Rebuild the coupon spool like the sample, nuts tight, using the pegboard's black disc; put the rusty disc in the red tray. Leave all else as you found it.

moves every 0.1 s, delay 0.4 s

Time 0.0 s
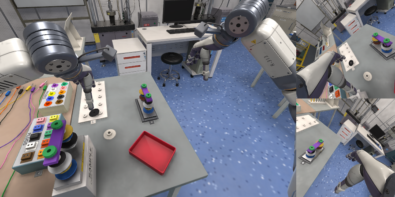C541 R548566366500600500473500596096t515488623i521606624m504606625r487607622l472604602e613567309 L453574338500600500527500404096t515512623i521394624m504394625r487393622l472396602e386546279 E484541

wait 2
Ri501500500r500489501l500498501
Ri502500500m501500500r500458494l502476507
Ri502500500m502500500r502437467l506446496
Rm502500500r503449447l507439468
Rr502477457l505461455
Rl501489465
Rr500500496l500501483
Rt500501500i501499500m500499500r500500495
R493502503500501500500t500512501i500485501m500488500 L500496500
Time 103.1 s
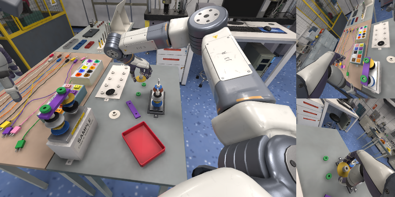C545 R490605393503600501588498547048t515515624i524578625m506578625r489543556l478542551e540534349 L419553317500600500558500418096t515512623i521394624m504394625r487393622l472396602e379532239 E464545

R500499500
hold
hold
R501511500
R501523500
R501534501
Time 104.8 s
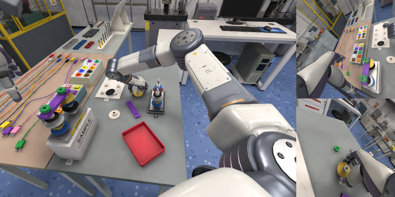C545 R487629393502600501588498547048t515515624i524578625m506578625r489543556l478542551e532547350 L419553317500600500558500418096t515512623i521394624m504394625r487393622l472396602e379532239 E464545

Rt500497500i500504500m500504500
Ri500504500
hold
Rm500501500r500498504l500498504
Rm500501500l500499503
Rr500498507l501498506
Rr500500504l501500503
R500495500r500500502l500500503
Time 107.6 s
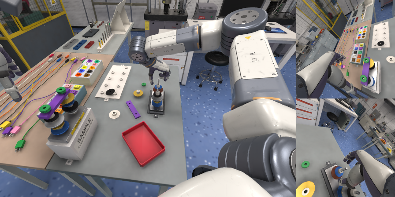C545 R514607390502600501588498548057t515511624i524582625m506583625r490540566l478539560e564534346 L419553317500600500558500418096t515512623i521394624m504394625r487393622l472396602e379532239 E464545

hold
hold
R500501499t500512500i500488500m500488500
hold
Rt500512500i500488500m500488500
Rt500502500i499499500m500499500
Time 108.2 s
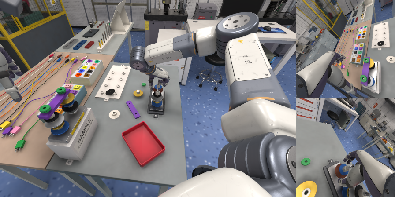C545 R514615390502600501588498547057t515511624i524582625m506583625r490540566l478539560e562537347 L419553317500600500558500418096t515512623i521394624m504394625r487393622l472396602e379532239 E464545

R500499500t500504499i499499499m500499499r500500498l501501498
Rt501510498i499496499m500496498r500500497
Rt501512498i500494499m500495498l501501497
Rt501513498i500492499m500493498r500500497
Rm500492498r500500497l501500498
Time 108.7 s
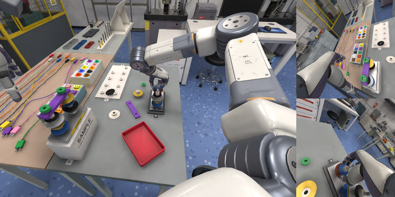C545 R514615389502600501588498547036t515521624i524572626m506572626r490540566l478539560e562537347 L419553317500600500558500418096t515512623i521394624m504394625r487393622l472396602e379532239 E464545

Rt501513497i499491498r500500497l500500498
R500498500r500500497l500500498
R500495500l500500498
R500492500i499493499r500501497l500501498
R499492500
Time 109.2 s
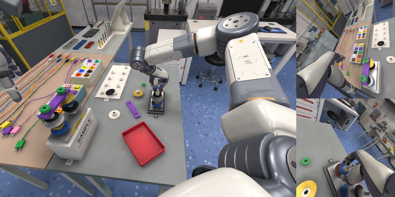C545 R514615389502600501588498547033t515523624i524571625m506571625r490540562l479540556e562537347 L419553317500600500558500418096t515512623i521394624m504394625r487393622l472396602e379532239 E464545

R499494500r500501498l500501498
hold
hold
Ri499492498r500501499l500501499
hold
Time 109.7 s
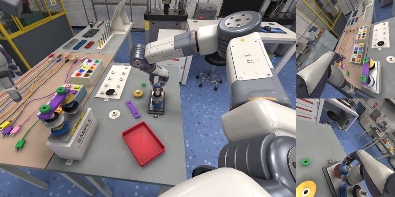C545 R514612389502600501588498547033t515523624i524571625m506570625r490541558l478541553e562536347 L419553317500600500558500418096t515512623i521394624m504394625r487393622l472396602e379532239 E464545

R500498500
R500495500r500502499
R500488500
R500478500
R500469500
R500463500
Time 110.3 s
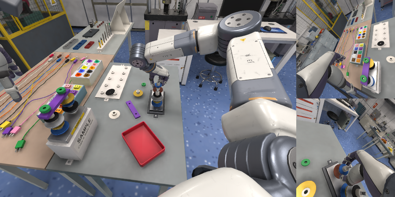C545 R514612389502600501588498547033t515523624i524571625m506570625r490542556l478542551e563535347 L419553317500600500558500418096t515512623i521394624m504394625r487393622l472396602e379532239 E464545

R498467502
R494477507
R487493516
R480507525
R475518532
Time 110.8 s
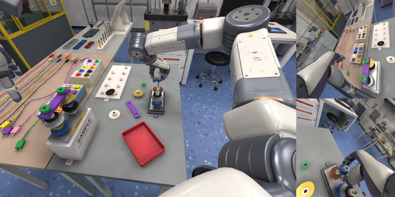C545 R514600389502600501588498547033t515522624i524570625m506570625r490543556l478542551e565532345 L419553317500600500558500418096t515512623i521394624m504394625r487393622l472396602e379532239 E464545

R472524535
R472527535500500500500
R473529534
R477526529
R482521522
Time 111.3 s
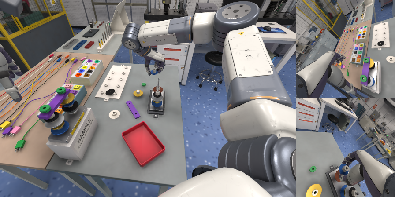C545 R508598398502600501588498547033t515522624i524570625m506570625r490543556l478542551e555531347 L419553317500600500558500418096t515512623i521394624m504394625r487393622l472396602e379532239 E464545

R489514514
R495507507
hold
hold
hold
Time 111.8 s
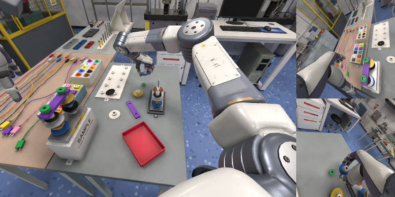C545 R496610413502600500588498547033t515522624i524570625m506570625r490543556l478542551e535541349 L419553317500600500558500418096t515512623i521394624m504394625r487393622l472396602e379532239 E464545

R500511500
R500523500
R500534500
R500535500
R500531500
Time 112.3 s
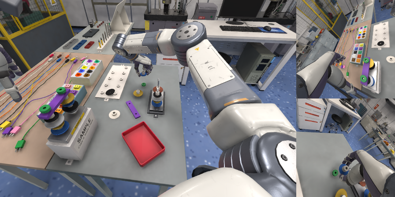C545 R495612415502600501588498547033t515522624i524570625m506570625r490543556l478542551e532543350 L419553317500600500558500418096t515512623i521394624m504394625r487393622l472396602e379532239 E464545

R500524500
R500514500
hold
hold
hold
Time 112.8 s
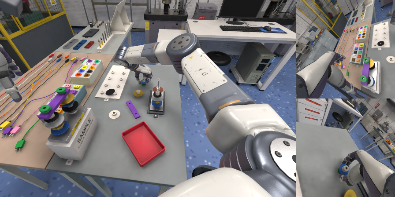C545 R495626415502600501588498547033t515522624i524570625m506570625r490543556l478542551e530551350 L419553317500600500558500418096t515512623i521394624m504394625r487393622l472396602e379532239 E464545

Rt501507499i499496500m500497500
Rt500501500i500499500m500499500
Rt500498500i500502500m500502500
Rt500496500i500504500m500504500
Rt500493500i500508500m500508500r500499502l500499501
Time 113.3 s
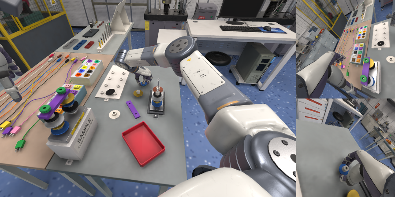C545 R495629415502600501588498547033t515522624i524570625m506570625r490543556l478542551e529553350 L419553317500600500558500418096t515512623i521394624m504394625r487393622l472396602e379532239 E464545

Rm500507500r500496504l501498505
Rt500496500r500499505l500499503
Rt500499500r500499503l501498505
Ri499500500r500501504l501499504
hold
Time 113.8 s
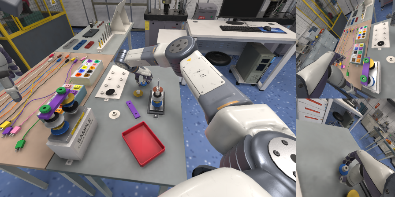C545 R495629415502600501588498547045t515516624i524577626m506577626r490543557l478541552e529553350 L419553317500600500558500418096t515512623i521394624m504394625r487393622l472396602e379532239 E464545

Rr499501503
Rr500500502l500500502
R500494500e501493499
R500485500e501488500
R500477500r500499501
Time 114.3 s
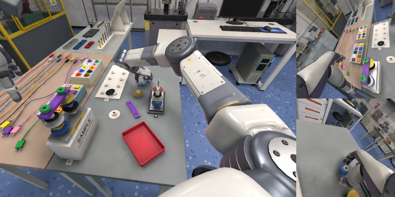C545 R495629415502600501588498547050t515514624i523579626m506579625r490542563l479539558e529553350 L419553317500600500558500418096t515512623i521394624m504394625r487393622l472396602e379532239 E464545

R500474499
R500480500
R500489500
hold
R500500500
hold
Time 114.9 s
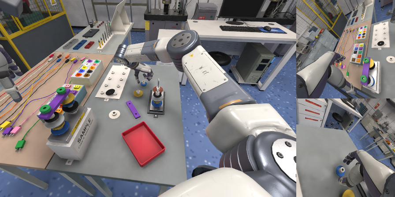C544 R495622415502600501588498547050t515514624i523579626m506579625r490541565l479539560e530548350 L419553317500600500558500418096t515512623i521394624m504394625r487393622l472396602e379532239 E464545

hold
Rt500497501i499504501m500495498
Rt500489501i497513501m499479488
Rt500481500i495521500m499467469
Rt500478498i494521497m500472460
Ri494513497m501486467
Ri497505498m501499482
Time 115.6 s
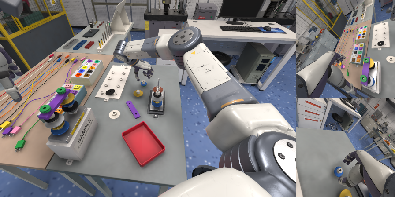C544 R495619415502600501588498547050t515514625i523580626m506578625r490540566l479539560e531546350 L419553317500600500558500418096t515512623i521394624m504394625r487393622l472396602e379532239 E464545

Rm500499491
Rm500499495
Rm500499497
hold
R497500499500498500500t500508501i499491501
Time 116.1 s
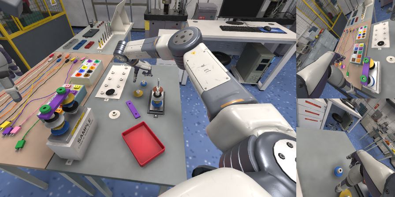C545 R495619415502600501588498547070t515489623i515603625m506544579r490540566l479539560e531546350 L419553317500600500558500418096t515512623i521394624m504394625r487393622l472396602e379532239 E464545

R491500496499495499500t500511501i499488501
R484500494499491498500t501513500i500488500
R479500492498489498500t500511496
R476500491498488498500t500511490i500492489
R472500489498488498500t500509493i500492494
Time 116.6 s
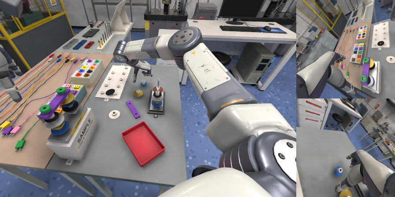C545 R494619414502600501587498549063t515493624i515598626m506544574r490540566l479539560e531546350 L419553317500600500558500418096t515512623i521394624m504394625r487393622l472396602e379532239 E464545

R469501488498487497500t500506501i500495501m500500498r500500499l500500499
R466501487497486497500t500500499i500498493m500499500r500500501l501500500
R466501487497485497500t500501495i500499496m500500501r500500501
R466501487497485497500t500503496i501498498m500500499r500500499l500500499
R467501487497485497500t500498498i500503500m500501500r499500500l499500500
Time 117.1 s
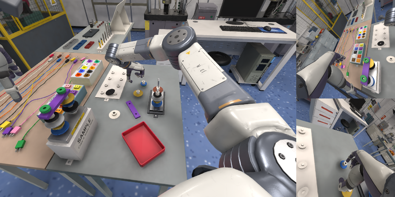C545 R485619411505600499578497562038t515510617i515583619m506544574r490540566l479539560e526546349 L419553317500600500558500418096t515512623i521394624m504394625r487393622l472396602e379532239 E464545

R467501487497485497500t500499499i500500499l500499500
R467501486497485497500t500502500i500496498m500500499r500500499l500500499
R467501486498486498500t500499499i500500497m500500501r500500501l501500500
R468500487498487498500t499500500i500501500
R472500489498488498500t500503499i500498500m500500499r500500499l501500499
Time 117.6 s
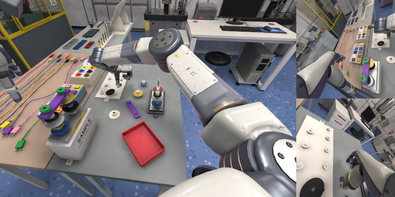C545 R467620404512599495558497581035t515512615i515582617m506544574r490540565l478539559e516546346 L419553317500600500558500418096t515512623i521394624m504394625r487393622l472396602e379532239 E464545

R477500491498488498500t500500498i500501500m500499500r501500500l500500501e488508496
R480501493498489498500t500503500i500497499m500500499r500500499l500500499
R484501494498491498500t501505500i501494498m500500497r500500497l500500498
R491500497499495499500t501508499i501491497m500500497l501500497
Ri501494498m500500497r500500497l501501497
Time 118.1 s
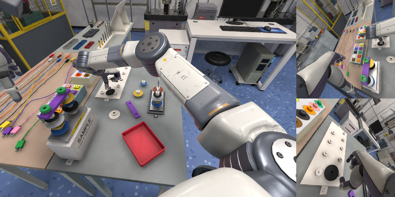C544 R452620398517598495539498592033t515514614i515580615m506544574r490540565l479539559e507548342 L419553317500600500558500418096t515512623i521394624m504394625r487393622l472396602e379532239 E464545

Rt499494499i499507500m500500503r500500503l500500502
Rt499492499i499509500r500500502
R500500500t499493499r500500502
R500507500r500500502l500500501
R500515501t500499499
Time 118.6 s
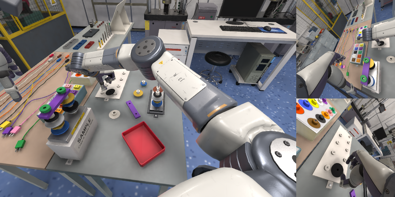C544 R447620396520598494529500596022t516521612i516572612m506544570r490540562l479539556e504550341 L419552317500600500558500418096t515512623i521394624m504394625r487393622l472396602e379532239 E464545

R500523501r500500501
R500525501500500501500
R500521501
R501515500501500501500
R500507500
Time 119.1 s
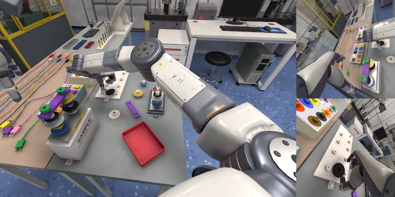C544 R447623396520598494529500596034t515513611i515581612m506544574r490540566l478539559e503551341 L419552317500600500558500418096t515512623i521394624m504394625r487393622l472396602e379532239 E464545

R500504500
R500501500
hold
hold
Rt501505496i501495496
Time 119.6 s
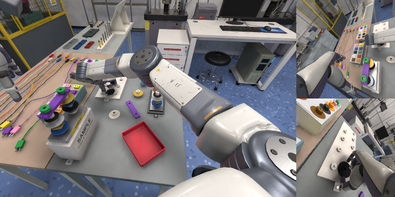C545 R447631396519598495529499596035t515513611i515581612m506544574r490540566l478539559e502556340 L419552317500600500558500418096t515512623i521394624m504394625r487393622l472396602e379532239 E464545

hold
hold
Rt500501500i500501500
Rt501509498i501492497m500500498r500500498l501500499
Rt500501499i500498499m500500501r500501500l501500500
Rt500503499i500497499m500499500
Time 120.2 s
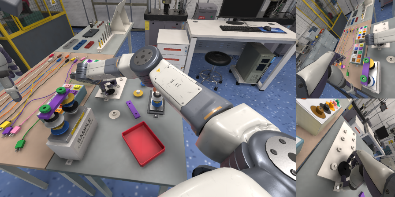C545 R447631396519598495529499596029t516516608i516577609m506544574r490540566l478539559e502556340 L419553317500600500558500418096t515512623i521394624m504394625r487393622l472396602e379532239 E464545

Rt500497500i500502501m500500501r500500501l500500501
Ri500501501
hold
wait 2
R500499500
R500496500
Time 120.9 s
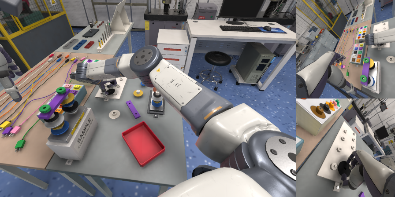C545 R447631396519598495529499596024t516520606i517574608m506544574r490540566l479539560e502556340 L419553317500600500558500418096t515512623i521394624m504394625r487393622l472396602e379532239 E464545

R500492500
R500491500
R500488500
R500482500
R503478498500502501500
R511480491501509502500
R522485482502516503500
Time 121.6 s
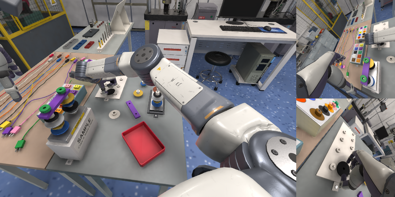C545 R447629396519598495529499596024t516519606i517574608m506544574r490540566l479539560e503555341 L419553317500600500558500418096t515512623i521394624m504394625r487393622l472396602e379532239 E464545

R534490471503521504500
R542494464503524505500
R545497461504526505500
R546500460504527505500
R546503460503527505500
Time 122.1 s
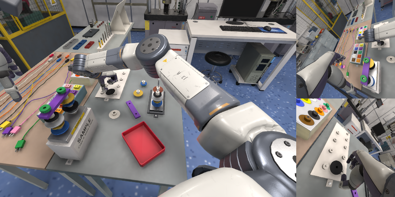C545 R450621394516599495535499594024t516519606i517574608m506544574r490540566l479539560e508548343 L419553317500600500558500418096t515512623i521394624m504394625r487393622l472396602e379532239 E464545

R543506463503525505500
R536509470502523504500
R524514479502518503500
R512520489
R504522496
